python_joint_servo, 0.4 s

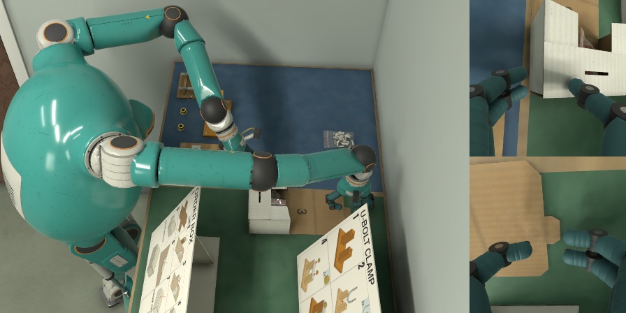R joints 88 55 -99 39 -64 73 -151, 591 -437 27, -3 3 -100, 86 -52 -4, 31, tips 0 -25 130, 12 24 131, -12 23 131. L joints 104 14 -91 93 -117 46 -2, 397 -234 78, 25 -51 -82, -50 -80 34, 45, tips 0 32 146, 12 -30 147, -12 -31 147. Torso joints 471. Base. Camera -184 -1197 1557, 30 55 -78, 88 -48 0
right.servo_j([1.533, 0.960, -1.730, 0.680, -1.110, 1.270, -2.638])
right.gripper.move(0.031)
right.move_thumb(0.000, -0.025, 0.130)
right.move_index(0.012, 0.024, 0.131)
right.move_middle(-0.012, 0.023, 0.131)
left.servo_j([1.811, 0.244, -1.592, 1.620, -2.050, 0.811, -0.043])
left.gripper.move(0.045)
left.move_thumb(0.000, 0.032, 0.146)
left.move_index(0.012, -0.030, 0.147)
left.move_middle(-0.012, -0.031, 0.147)
torso.move(0.471)
base.move(0.000, 0.000, 0.000)

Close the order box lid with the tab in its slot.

right.servo_j([1.523, 0.937, -1.725, 0.645, -1.108, 1.267, -2.649])
right.move_thumb(0.000, -0.025, 0.129)
right.move_index(0.012, 0.023, 0.131)
right.move_middle(-0.012, 0.023, 0.130)
left.servo_j([1.813, 0.228, -1.605, 1.605, -2.044, 0.826, -0.049])
left.gripper.move(0.030)
left.move_thumb(0.000, 0.025, 0.145)
